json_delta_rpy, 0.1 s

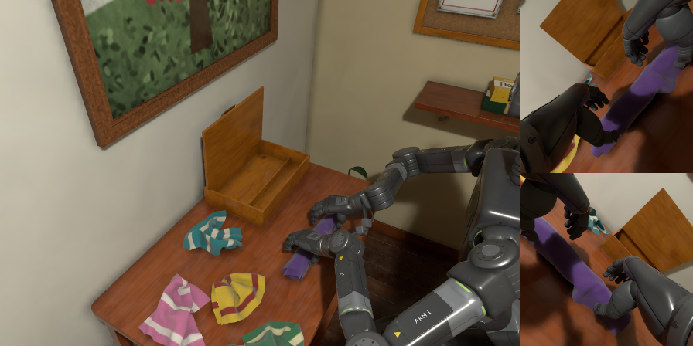R 466 -7 47, 24 -2 -97, 95 19 23, 57, tips 15 11 125, 21 82 126, 4 83 125, -13 83 122, -28 84 110. L 482 143 46, 24 -2 -97, -89 38 -23, 57, tips 15 -11 124, 21 -82 125, 4 -83 125, -12 -83 122, -28 -85 109. Camera 237 894 982, 37 -69 -62, -88 -47 0

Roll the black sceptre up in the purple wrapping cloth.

{"right": {"position": {"x": 0.0, "y": 0.0, "z": -3.6}, "rotation": {"roll": -0.4, "pitch": -4.0, "yaw": 0.0}}, "left": {"position": {"x": -0.7, "y": 0.4, "z": -3.9}, "rotation": {"roll": -0.2, "pitch": -4.1, "yaw": 0.0}, "grip": 0.60}}
